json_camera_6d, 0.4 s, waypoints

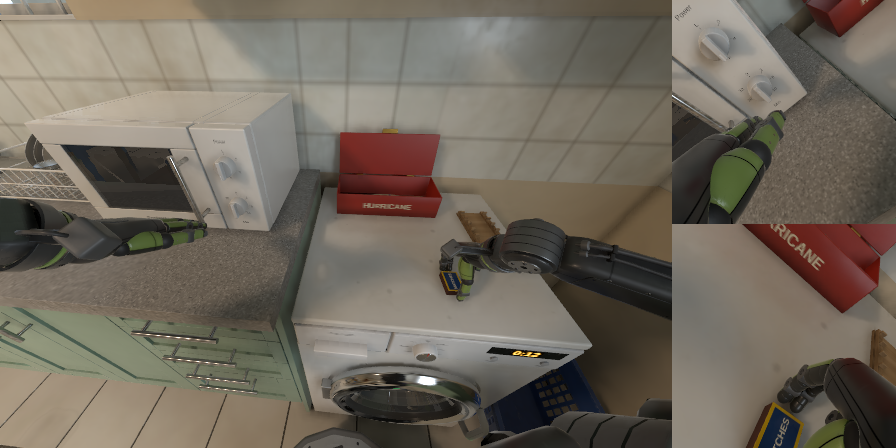R 276 132 527, 0 82 58, 4 -58 82, 72, tips 15 3 124, 24 90 125, 7 90 125, -10 40 66, -21 39 59. L -265 82 351, 0 77 64, -10 63 -77, 30, tips 56 -104 74, 27 -144 97, 4 -153 102, -17 -145 98, -40 -123 86. Base. Camera 1307, 0 -77 -64
{"right": {"position": [0.276, 0.132, 0.527], "rotation": [-0.999, -0.024, 0.037, 0.044, -0.576, 0.817], "gripper": 0.072, "thumb": [0.015, 0.003, 0.124], "index": [0.024, 0.090, 0.125], "middle": [0.007, 0.090, 0.125], "ring": [-0.010, 0.040, 0.066], "little": [-0.021, 0.039, 0.059]}, "left": {"position": [-0.265, 0.082, 0.351], "rotation": [0.995, 0.065, -0.075, -0.099, 0.632, -0.768], "gripper": 0.030, "thumb": [0.056, -0.104, 0.074], "index": [0.027, -0.144, 0.097], "middle": [0.004, -0.153, 0.102], "ring": [-0.017, -0.145, 0.098], "little": [-0.040, -0.123, 0.086]}, "base": [0.000, 0.000, 0.000]}

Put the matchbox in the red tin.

{"right": {"position": [0.276, 0.131, 0.527], "rotation": [-0.999, -0.024, 0.037, 0.044, -0.576, 0.816], "gripper": 0.038, "thumb": [0.015, 0.009, 0.125], "index": [0.024, 0.076, 0.125], "middle": [0.006, 0.081, 0.125], "ring": [-0.010, 0.041, 0.066], "little": [-0.021, 0.040, 0.059]}, "left": {"position": [-0.265, 0.082, 0.351], "rotation": [0.995, 0.064, -0.076, -0.099, 0.632, -0.768], "gripper": 0.030, "thumb": [0.056, -0.104, 0.074], "index": [0.027, -0.144, 0.097], "middle": [0.004, -0.153, 0.101], "ring": [-0.017, -0.145, 0.098], "little": [-0.040, -0.123, 0.086]}, "base": [0.000, 0.000, 0.000]}
